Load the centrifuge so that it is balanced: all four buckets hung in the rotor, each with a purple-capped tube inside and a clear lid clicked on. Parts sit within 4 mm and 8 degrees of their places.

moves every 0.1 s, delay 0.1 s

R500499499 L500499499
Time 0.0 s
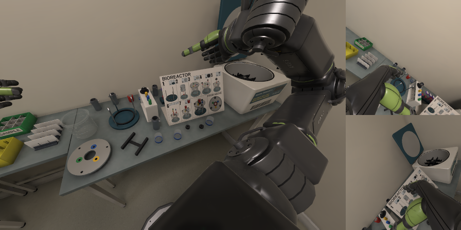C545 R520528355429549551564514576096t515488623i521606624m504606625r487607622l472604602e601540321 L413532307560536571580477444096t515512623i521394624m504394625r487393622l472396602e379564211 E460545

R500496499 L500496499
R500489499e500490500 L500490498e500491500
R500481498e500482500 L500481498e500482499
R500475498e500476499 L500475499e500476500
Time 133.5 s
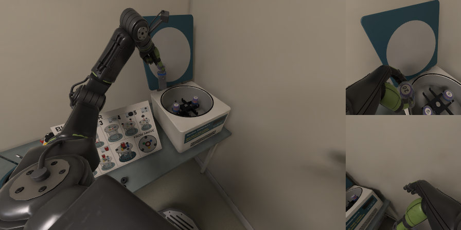C544 R617570281447557563576500564096t515488623i521606624m504606625r487607622l472604602e611594178 L486552394539591515536500407037t518482625i523429625m506429625r490457556l478459551e426559335 E530544

hold
hold
L510504498500508500500
L521510496500517500500
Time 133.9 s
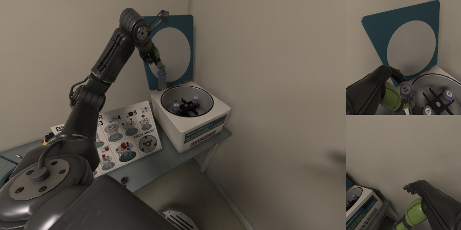C544 R617570281447557563576500564096t515488623i521606624m504606625r487607622l472604602e612594178 L485552394539591515536500407037t518482625i523429625m506429625r490457556l478459551e426559335 E530544

L529515493500523500500
L534518491501526500500
L536519490501528499500
L537519490500528499500
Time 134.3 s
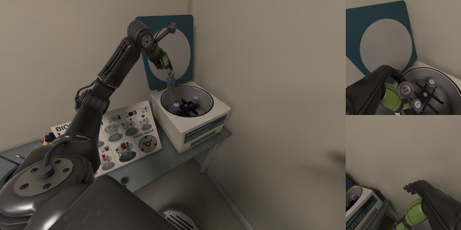C544 R617570281447557563576500564096t515488623i521606624m504606625r487607622l472604602e612594178 L500560391542591500500500400037t518482625i523429625m506429625r490457556l478459551e428564335 E530544

L536519490500528500500
L537519490501528500500t500481496
L537519490501528499500
L537519490500527499500
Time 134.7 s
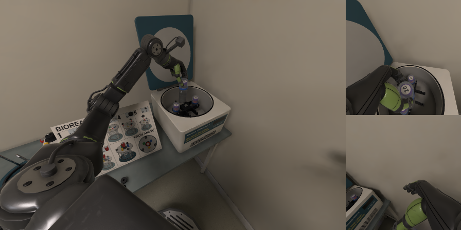C544 R617570281447557563576500564096t515488623i521606624m504606625r487607622l472604602e611594178 L514568387539591484463500407037t518482625i523429625m506429625r490457556l478459551e434569337 E530544

L536520488500526500500
L534520487501525500500
L527517486501521500500
L519512487501516499500
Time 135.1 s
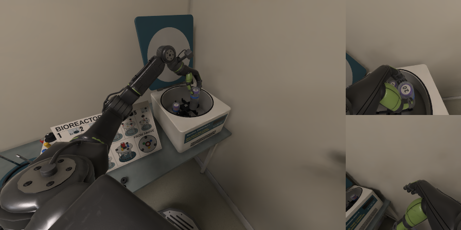C544 R616570281447557563576500564096t515488623i521606624m504606625r487607622l472604602e611594178 L529578382530591470430500429037t517482625i523429625m506429625r490457556l478459551e446572338 E530544

L509506491500508499500
L502501496500502500500
hold
L498498500
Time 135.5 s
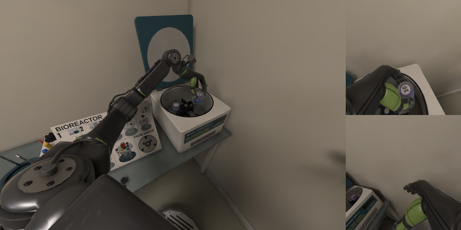C544 R616570281447557563576500564096t515488623i521606624m504606625r487607622l472604602e611594178 L535582378525591466420500440037t517482625i523429625m506429625r490457556l478459551e451574338 E530544

hold
L499501500
L500512501499500500500
L501524502498500501500
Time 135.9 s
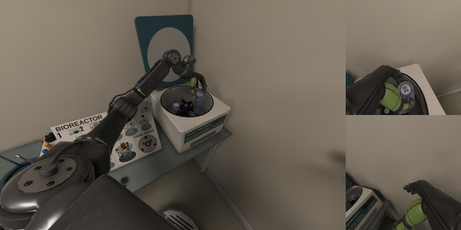C544 R616570281447557563576500564096t515488623i521606624m504606625r487607622l472604602e611594178 L535583378525591466420500439037t517482625i523429625m506429625r490457556l478459551e451574338 E530544

L499530505
L495530508
L491529512e496508497
L490527514e497506497
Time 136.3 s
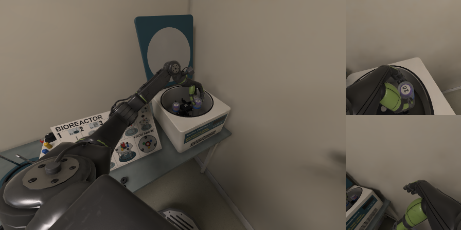C544 R616570281447557563576500564096t515488623i521606624m504606625r487607622l472604602e611594178 L534596381524590465420498440037t517482625i523429625m506429625r490457556l478459551e451579337 E530544

L491524512e500506497
L495523507e501507497
L497520503
L499517500
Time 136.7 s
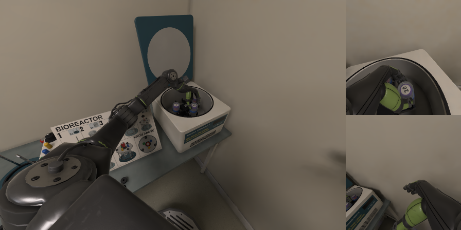C544 R616570281447557563576500564096t515488623i521606624m504606625r487607622l472604602e611594178 L531607385524590465420498440037t517482625i523429625m506429625r490457556l478459551e450582335 E530544

L499509499
L499502500
hold
hold
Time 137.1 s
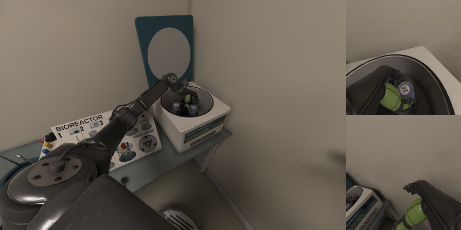C544 R617570281447557563576500564096t515488623i521606624m504606625r487607622l472604602e611594178 L531611386525590465420498440037t517482625i523430625m506430625r490457556l478459551e450584335 E530544

hold
Lt500487498i500506499m500506498
Lt500496500i500502500m500502500
Lt500501500i500499500m500499500
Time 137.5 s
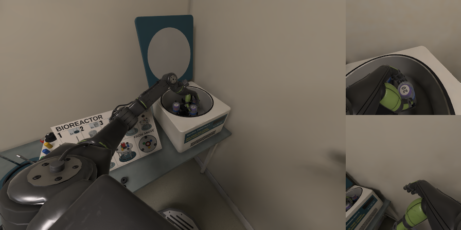C544 R617570281447557563576500564096t515488623i521606624m504606625r487607622l472604602e611594178 L531611386524590465420498440038t517482625i524430625m506429625r490457556l478459551e451583335 E530544

Lt500503500i499496500m500496500
L499499499t500504500i499493500m500494500
Lt499510499i500487500m500488500r500501502l501502503
Lt498507499i501490500r500502506l500502505
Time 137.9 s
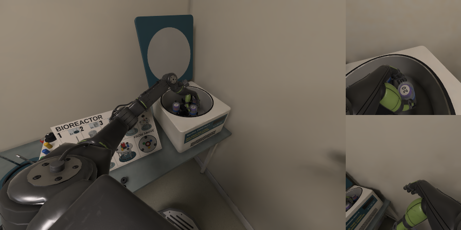C544 R617570281447557563576500564096t515488623i521606624m504606625r487607622l472604602e611594178 L531611386524590465420498440047t517486625i523424626m506424625r490457556l478459551e450584335 E530544

Lt498503499m500494500r500501505l500501504
Lt499499500i500499500r500501503l500500502
Lr500502503l500500502
Lr500502503
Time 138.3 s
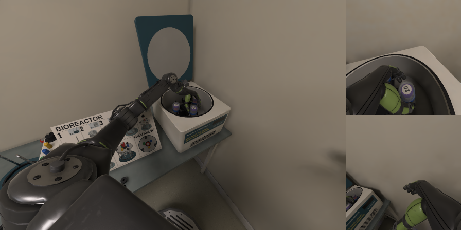C544 R616570281447557563576500564096t515488623i521606624m504606625r487607622l472604602e611594178 L531611386524590465420498440060t515492624i524416626m506417625r490459561l478460555e450583335 E530544

L498499500r500501503
Ll501500502
Lr500499502
L499499499
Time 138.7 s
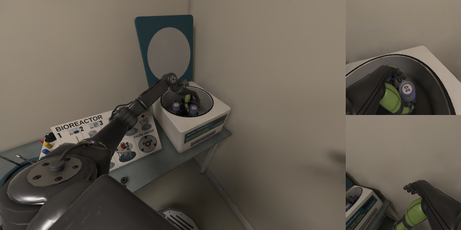C544 R616570281447557563576500564096t515488623i521606624m504606625r487607622l472604602e611594178 L531611386524590465420498440059t515491624i523416626m506416625r490461565l479461558e450583335 E530544

Ll500500501
hold
hold
hold
L499482499
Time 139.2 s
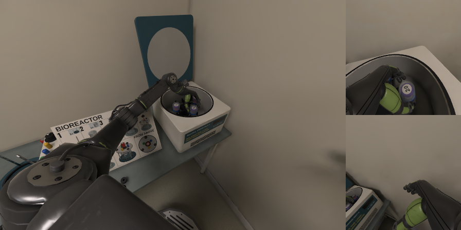C544 R616570281447557563576500564096t515488623i521606624m504606625r487607622l472604602e611594178 L531611386524590465420498440059t515491624i523416626m506416625r490460566l479461559e450584335 E530544

L497464498
L492450494499500498500
L485445488497500497500
L480441484494500495500
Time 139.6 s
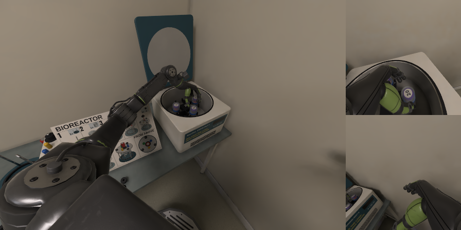C544 R616570281447557563576500564096t515488623i521606624m504606625r487607622l472604602e611594178 L531601385525590465420498440059t515491624i523416626m506416625r490460566l479461559e449579336 E530544

L477442483492500493500
L480451485493500493500
L485463488495501495500
L492480493497501498500
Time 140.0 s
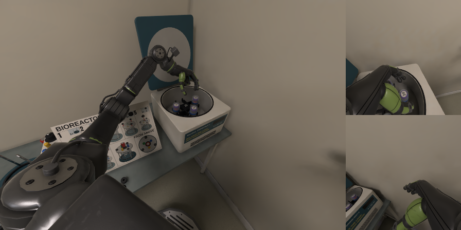C544 R616570281447557563576500564096t515488623i521606624m504606625r487607622l472604602e611594178 L522574378534584457421500439059t515491624i523416626m506416625r490460566l479461559e443573338 E530544

hold
hold
hold
hold
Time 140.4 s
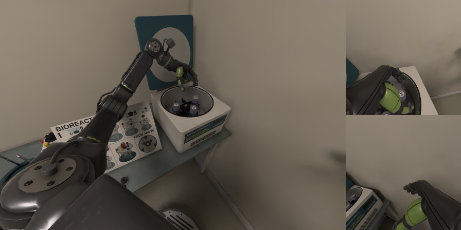C544 R617570281447557563576500564096t515488623i521606624m504606625r487607622l472604602e611594178 L520569376535582455420500439059t515491624i523416626m506416625r490460566l479461559e442572338 E530544

hold
L499499499 B499502500
B496509500
B492519500
B488529500
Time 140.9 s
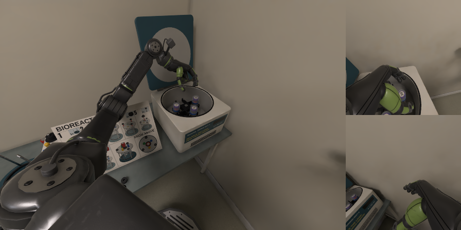C544 R616571281447557563576500564096t515488623i521606624m504606625r487607622l472604602e610594178 L520569376534582454420500440059t515491624i523416626m506416625r490460566l479461559e441572338 E530544

B484537500
B480545500
B478552500
B476557500
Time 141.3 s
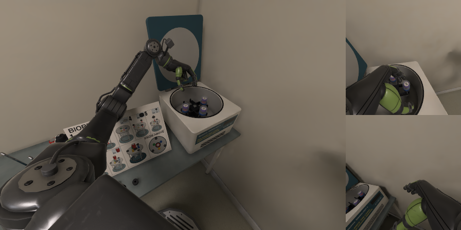C544 R615570281447557562576500565096t515488623i521606624m504606625r487607622l472604602e611594178 L519569376535582454420500440059t515491624i523416626m506416625r490460566l479461559e440572338 E530544

B474559500
B474561499
B474562499
B474560500
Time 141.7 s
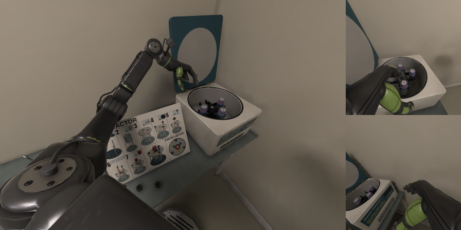C544 R616570281447557563576500564096t515488623i521606624m504606625r487607622l472604602e611594178 L520569376535582454420500440059t515491624i523416626m506416625r490460566l479461559e442572338 E530544

B475557500
B477552500
B480546500
B484539500
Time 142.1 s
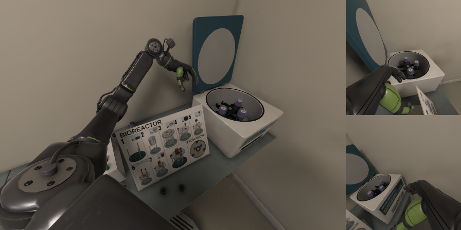C544 R617570281447558563576500564096t515488623i521606624m504606625r487607622l472604602e612594178 L521569376535582454420500440059t515491624i523416626m506416625r490460566l479461559e443572338 E530544

L503499498500500500500 B487530500
B491520500
B495511500
hold
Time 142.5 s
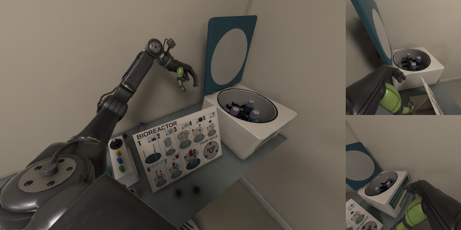C544 R617570281447558562576500564096t515488623i521606624m504606625r487607622l472604602e612594178 L521570376535582454420500439059t515491624i523416626m506416625r490460566l479461559e443572338 E530544

hold
hold
hold
hold
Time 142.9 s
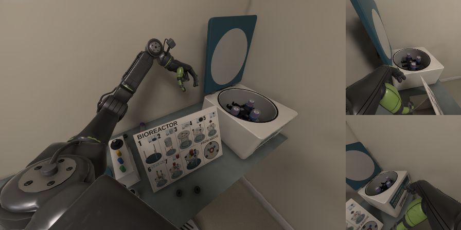C544 R617571281447557563577500564096t515488623i521606624m504606625r487607622l472604602e611594178 L521570376535582454420500440059t515491624i523416626m506416625r490460566l479461559e442572338 E530544

hold
Lt499502500i499497500m500505499
Lt500508501i497489501m499521490
Lt500516500i494483500m499533472
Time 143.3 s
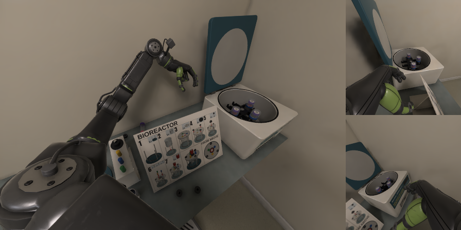C544 R617570281447557563576500564096t515488623i521606624m504606625r487607622l472604602e612594178 L520569376535582454420500439059t515491624i523416626m506417625r490460566l479461559e442572338 E530544

L500499499t500518499i493483498m500532458
Lt500513498i495490497m502517464
Lm502506479
Lm500501491
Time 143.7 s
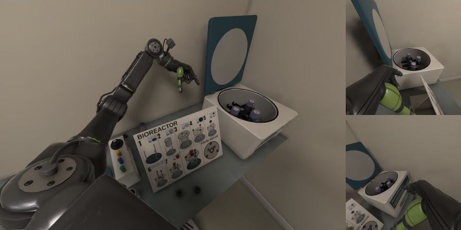C544 R617570281447557563576500564096t515488623i521606624m504606625r487607622l472604602e611594178 L520569376535582454420500439068t515509624i517397625m506453589r490460566l479461559e442572338 E530544

Lm500501496
L497501499500499500500t500495501i500506500
L488508498501493501500t500489501i500511500
L476516497502487502500t500485501i500511500
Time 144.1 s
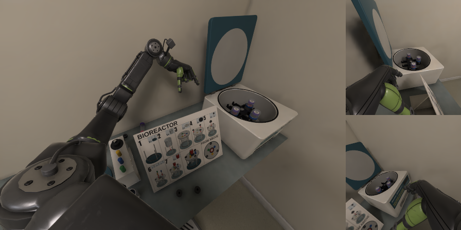C544 R617570281447557563576500564096t515488623i521606624m504606625r487607622l472604602e611594178 L520570376535582455421500439068t515511623i515399625m506456575r490460566l479461559e441572338 E530544

L466521496503483503500t500487500i500511500
L461522498504482503500t500488500i500513500
L460520500503483504500t500487500
L461517500502483504500t500495500i500503500
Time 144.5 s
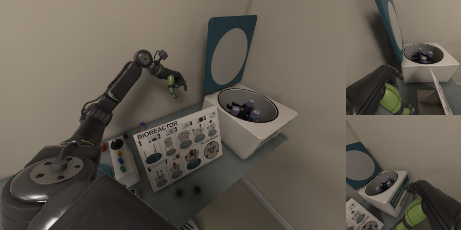C544 R616570281447557563576500564096t515488623i521606624m504606625r487607622l472604602e611594178 L510577376540585465434500425046t515495624i516413625m506456574r490460566l479461559e424577330 E530544

L462517498502483504500t500490499i500507499m500500498r500500498l500500499
L461518498501484503500t500498500i500502500m499500500r500500501l500500501
L457518503501487503500t500501500m500500501r500500501
L454519509501488503500t500501500m500500501
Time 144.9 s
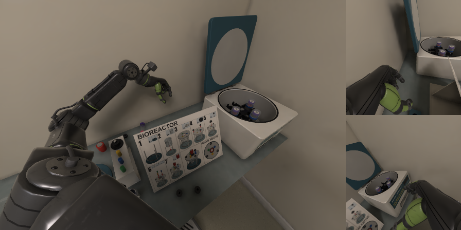C544 R617570281447557563576500564096t515488623i521606624m504606625r487607622l472604602e612594178 L491587376542588480458500409028t515484624i516424625m506456573r490460565l478461559e406575319 E530544

L458522509501482503500
L466524504500475503500
L474524499500472504500
L479524497500470504500
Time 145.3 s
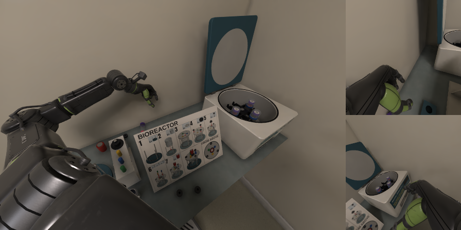C544 R617570281447557563576500564096t515488623i521606624m504606625r487607622l472604602e612594178 L474596380542591493484500401030t515485624i516423625m506456574r490460566l478461560e393563308 E530544

L482524497499470503500
L483523497499470502500
L485522497499469502500
L486522496498470503500
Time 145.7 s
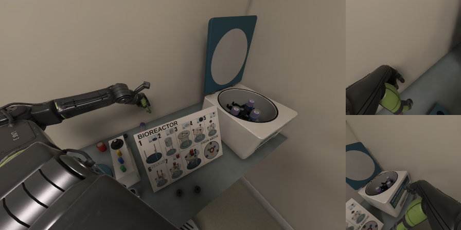C543 R617570281447557563576500564096t515488623i521606624m504606625r487607622l472604602e612594179 L466605380538592508522500402030t515484624i516423625m506456574r490460566l478461560e391560307 E530544

L488521495498470503500
L489521495498470503500
L491522496498470502500e525535510
L491522496497470502500
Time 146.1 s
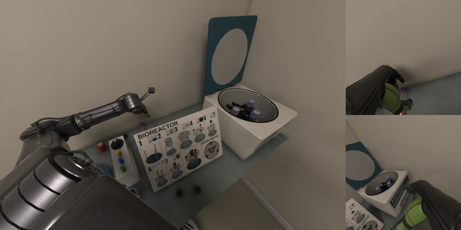C544 R617570281447557563576500564096t515488623i521606624m504606625r487607622l472604602e612594178 L459616378526594523567500425030t515484624i516423625m506456574r490460566l478461560e398579309 E530544

L491522495497470502500
L491522495497470501500
L492519496497473501500
L494517496497476501500e515500514
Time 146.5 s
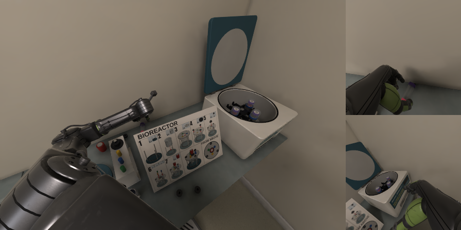C544 R617570281447557563576500564096t515488623i521606624m504606625r487607622l472604602e612594178 L454626377512595529593500462030t515484624i516423625m506456574r490460566l478461560e409592312 E530544

L494517496498476500500e505475523
L491517496498474500500e505467525
L490517496497474500500e509475521
L492515496497477500500e511486515
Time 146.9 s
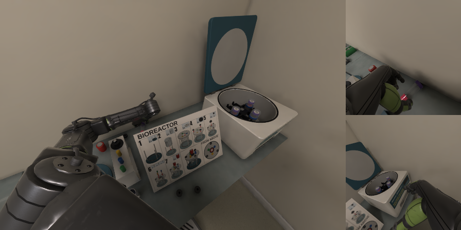C544 R617570281447557563576500564096t515488623i521606624m504606625r487607622l472604602e612594178 L452632376502596529600500493030t515484624i516423625m506456574r490460566l478461560e414585320 E530544

L494511497498482500500e508493509
hold
hold
L500499499500500500500
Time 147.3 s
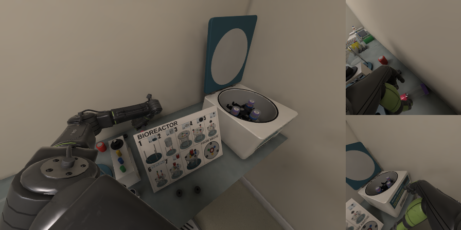C544 R617570281447557563576500564096t515488623i521606624m504606625r487607622l472604602e612594178 L448639374493597525597500524030t515484624i516423625m506456574r490460566l478461560e417581325 E530544

hold
hold
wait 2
L500500499
L501500499
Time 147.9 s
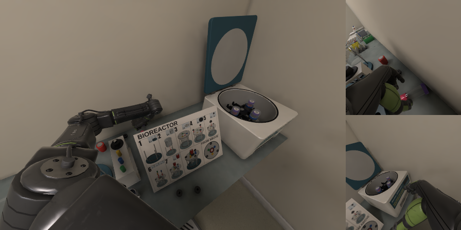C544 R617570281447557563576500564096t515488623i521606624m504606625r487607622l472604602e612594178 L448639375493597525597500524030t515484624i516423625m506456574r490460566l478461560e417582325 E530544

hold
hold
hold
L499509502
L499520505500500499500
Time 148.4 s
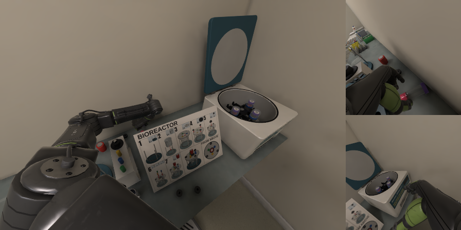C544 R617570281447557563576500564096t515488623i521606624m504606625r487607622l472604602e612594178 L449639374493597525597500524030t515484624i516423625m506456574r490460566l478461560e418582325 E530544

L499523506
L499520506
L499516504
L499512502
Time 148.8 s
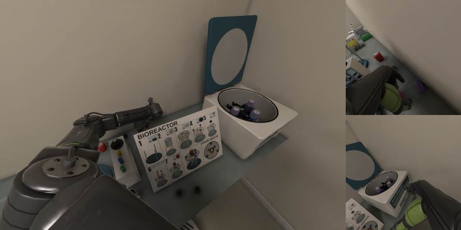C544 R617570281447557563576500564096t515488623i521606624m504606625r487607622l472604602e612594178 L449648377494597525597500524030t515484624i516423625m506456574r490460566l478461560e421585325 E530544

L499506501
hold
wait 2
L500500499t500495500i500505500
hold
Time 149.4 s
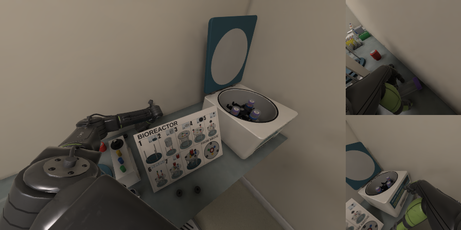C544 R617570281447557563576500564096t515488623i521606624m504606625r487607622l472604602e612594178 L448651378494597525597500524030t515484624i516423625m506456574r490460566l478461560e422587325 E530544

hold
Lt499496500i499505500
hold
Lt500497500i500505500
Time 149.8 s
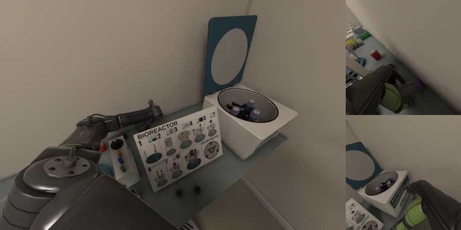C544 R617570281447557563576500564096t515488623i521606624m504606625r487607622l472604602e612594178 L448652378494597525597500524022t515479624i515428625m506456574r490460566l478461560e422587324 E530544

Lt500496500i500505500
Li500505500
Lt500496500i500505500
Lt500496500i500506500
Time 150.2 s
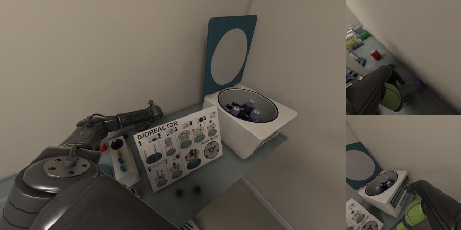C544 R617570281447557563576500564096t515488623i521606624m504606625r487607622l472604602e612594178 L448652378494597525597500524015t515475624i515434626m506456574r490460566l478461560e422587324 E530544

Lt500496500i500506500
L499497500t500497500i500504499r500500499l501500499
L499485499500501500500t501493498i502508497m500500498r500500497l501500498
L500473498500504500500t501488497i502512496m500500497l501500497
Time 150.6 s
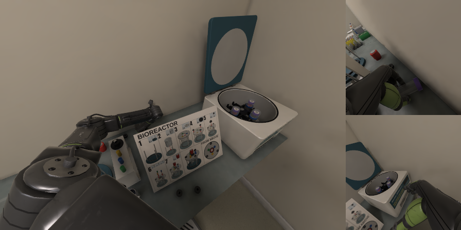C544 R617570281447557563576500564096t515488623i521606624m504606625r487607622l472604602e612594178 L448652378494597525597500524012t515474625i515436626m506456574r490460566l478461560e422587325 E530544

L501479496500513500500m500500497r500500497
L503492494501521500500t501487497i501512497m500500497r500500497l500500497e482486496
L503500494501527500500m500500497r500500497e480487493
L503500495500530500500m500500497r500500497l500500498e478486491
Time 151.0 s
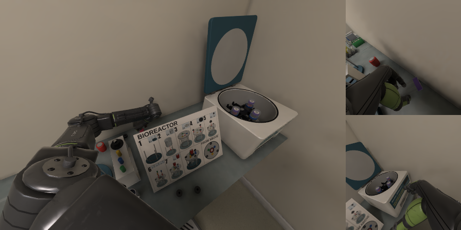C544 R617570281447557563576500564096t515488623i521606624m504606625r487607622l472604602e612594178 L449644377499597526600500506011t515473624i515438625m506456571r490460563l479461557e416582324 E530544

L504496499500531500500i502512496m500500497r500500497l501499498
L506492503500530500500
L510496504501530500500m500500497r500499497l500499498
L513502503501531500500
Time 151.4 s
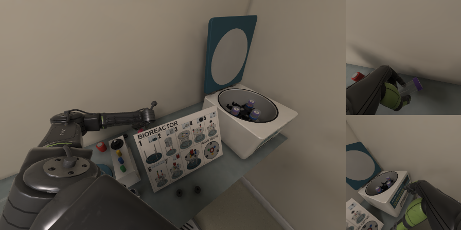C544 R617570281447557563576500564096t515488623i521606624m504606625r487607622l472604602e612594178 L452643377510597524592500462011t515473624i515438626m506456568r491460559l479460554e407576320 E530544

L511504503500531500500m500500497l500500498
L506503503500529499500
L502502502501524499500m500499498r499499499l500499499
L499502501501517500500
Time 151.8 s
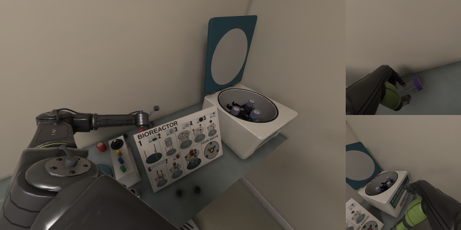C544 R617570281447557563576500564096t515488623i521606624m504606625r487607622l472604602e612594178 L457645378519597517566500425011t515473624i515438625m506456564r491459557l479459552e402571316 E530544

L499507500500509500500
L499513500m500500499r500498499
L500514500
L500511499
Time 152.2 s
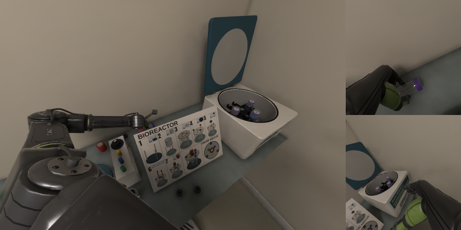C544 R617570281447557563576500564096t515488623i521606624m504606625r487607622l472604602e612594178 L457648378522597513553500415012t515473624i515438625m506455563r490458556l478458551e400570315 E530544

L500506499
L499501499501500500500
hold
hold
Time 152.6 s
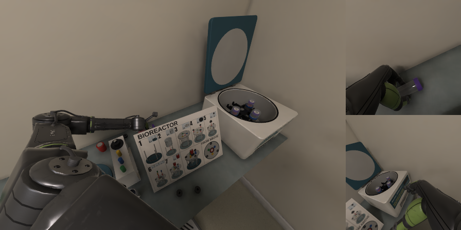C544 R617570281447557563576500564096t515488623i521606624m504606625r487607622l472604602e612594178 L457652378522597514553500415012t515473624i515438625m506455563r490457556l478458551e401572315 E530544

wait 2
L500500500
L500501500t501490498i501508498
L500501499t500497499i500503499
Lt500501500i500499500
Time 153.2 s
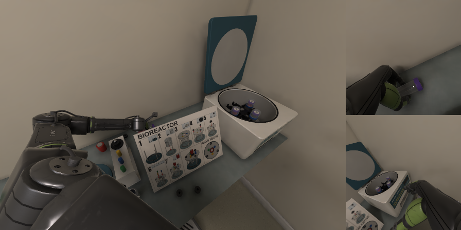C544 R617570281447557563576500564096t515488623i521606624m504606625r487607622l472604602e612594178 L457652379522597514553500415012t515473624i515438625m506455563r490457556l478458551e401572315 E530544

Lt500503500i500497500
Lt500505500i500495500
Lt500515500i500483500m500501505r500502504l500501501
Lt500516500i500485500m500501504r500501504l501502505
